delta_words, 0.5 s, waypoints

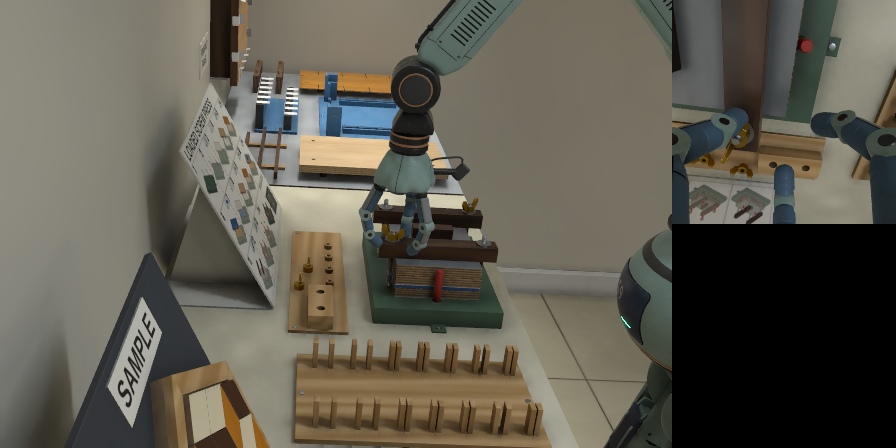R 134 546 1225, -1 100 1, -36 0 -93, 55, tips 0 -41 148, 29 16 147, -28 17 147. Base. Camera 671, 3 40 92, 100 -7 0

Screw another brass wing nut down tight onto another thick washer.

R left 42 away 21 cw 66 close 17t500520495i500500500m500500500 B500500500
